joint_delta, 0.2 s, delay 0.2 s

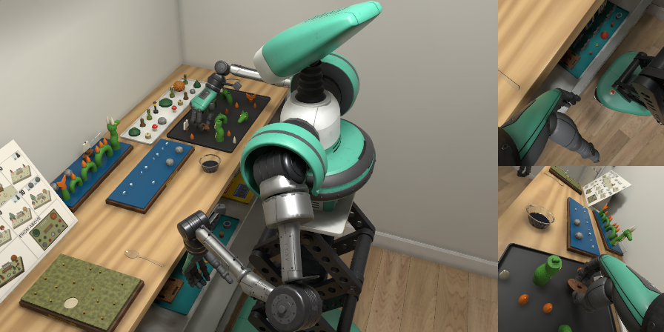R joints 28 54 -18 86 91 -75 -60, 493 -330 39, 2 4 -100, 43 90 5, 18, tips 15 31 124, 24 63 126, 7 64 125, -10 41 58, -22 41 52. L joints -34 45 9 140 45 -95 13, 181 268 -28, -61 10 -78, -74 26 61, 96, tips 15 12 123, 21 -106 124, 4 -106 125, -13 -107 122, -28 -104 102. Torso joints 292. Base. Camera -190 1032 1035, 27 -74 -62, -94 -35 1

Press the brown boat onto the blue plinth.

R493502499539481520559485t502519494i498489497m499490496r500502498l500502498 L499500501500500500500500 B500500500
